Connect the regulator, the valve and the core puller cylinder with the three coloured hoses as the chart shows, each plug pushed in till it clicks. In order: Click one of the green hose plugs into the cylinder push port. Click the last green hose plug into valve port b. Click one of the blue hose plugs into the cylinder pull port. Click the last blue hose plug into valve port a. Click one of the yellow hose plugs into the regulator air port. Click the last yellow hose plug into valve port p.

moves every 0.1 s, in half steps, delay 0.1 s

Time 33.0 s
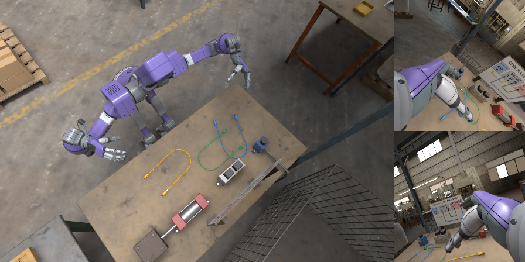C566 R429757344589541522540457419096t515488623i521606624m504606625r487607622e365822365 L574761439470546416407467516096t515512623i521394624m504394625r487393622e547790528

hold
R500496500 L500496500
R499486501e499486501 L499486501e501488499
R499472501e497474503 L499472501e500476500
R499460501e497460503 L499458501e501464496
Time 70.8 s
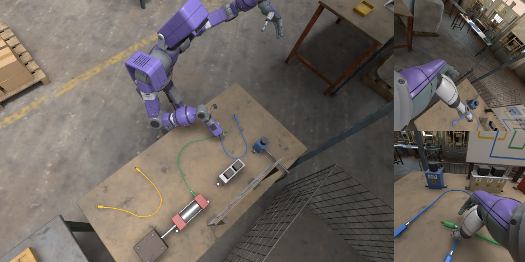C566 R563840402543588521544500410024t515519625i515574626m506544574r490541566e459823413 L614721494492545411406467491096t515512623i521394624m504394625r487393622e567754568

R513528506t500505500i500494500
R510526505t500505500i500494500
R505518504t500505500i500494500
R501510502t500506500i500494500
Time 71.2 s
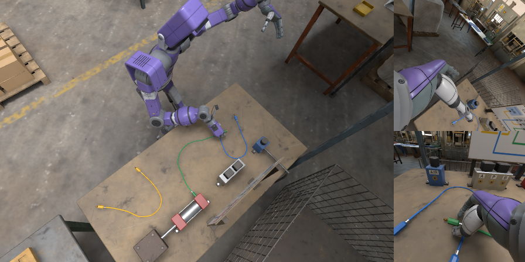C566 R565845403542588520543500410015t515525625i515567626m507544574r490541566e460824415 L614722494492545411406467491096t515512623i521394624m504394625r487393622e567754568

R500506500t500506500i500494500
Rt500506500i501493500
Rt500506500i501493500
Rt500506500
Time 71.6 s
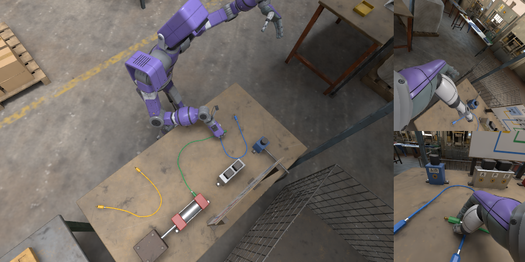C566 R565846403543588520543500410006t515531625i516560626m507544574r490541566e460824415 L614721494492545411406467491096t515512623i521394624m504394625r487393622e567754568

Rt501513496i502487495m500500499r500500499
Rt503526489i505475488m500500497r500500497
Rt503531485i506470484
R500498500t502523491i504478490m500500497r500500497
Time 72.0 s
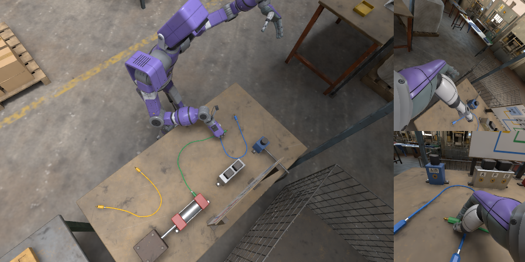C566 R565846403542588520543500410003t515533625i516558626m507544572r490541564e460824415 L614722494492545411406467491096t515512623i521394624m504394625r487393622e567754568

R500492500t501516495i503484494m500500497r500500497
R500484500m500500497e501496490
R500470500m500500497r500500497
R500460500t503517494m500500497r500501497
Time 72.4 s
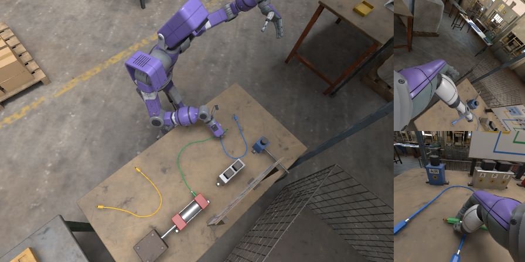C566 R565845403543588520543500410003t515533625i517558626m507544569r490541561e460824414 L614721494492545411406467491096t515512623i521394624m504394625r487393622e567754568

R500458500
R500466500m500500497r500501498
R500480500
Rm500500497r500501498
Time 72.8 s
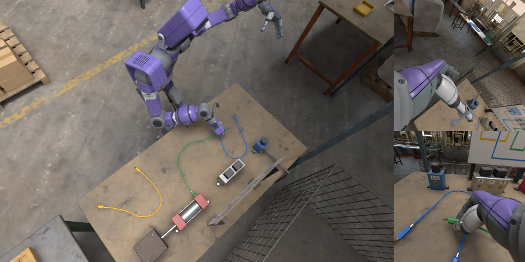C566 R565836403543588520543500410003t515533624i516558626m507544565r490542557e463823412 L614721494492545411406467491096t515512623i521394624m504394625r487393622e567754568

hold
hold
R496494490500508500500
R492490479500520500500
